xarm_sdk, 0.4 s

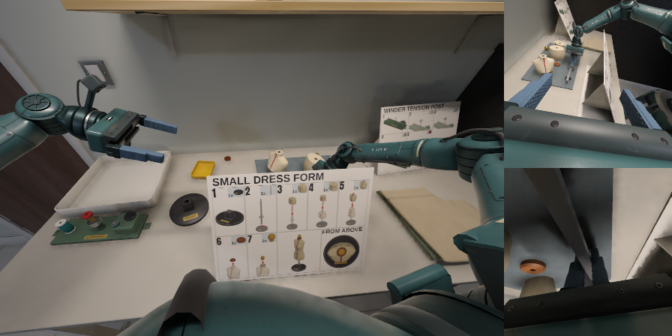R 486 -369 25, 9 49 -87, -98 17 -1, 12. L 486 78 334, -16 -92 -35, -99 17 0, 110. Base. Head -16 41. Camera 110 -23 545, 72 -21 -66, -28 -96 0
right.set_servo_cartesian([486.3, -369.3, 24.8, -179.6, 30.0, -99.8])
right.set_gripper_position(91)
left.set_servo_cartesian([485.9, 77.7, 334.3, 179.9, -69.4, -99.8])
left.set_gripper_position(850)
base.move(0.0, 0.0, 0.0)
head.move(-16.0, 41.3)

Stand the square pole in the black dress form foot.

right.set_servo_cartesian([485.9, -369.2, 58.9, -179.7, 30.0, -99.8])
right.set_gripper_position(0)
left.set_servo_cartesian([485.7, 77.8, 334.3, 179.9, -69.4, -99.8])
base.move(-0.3, -0.1, 0.0)
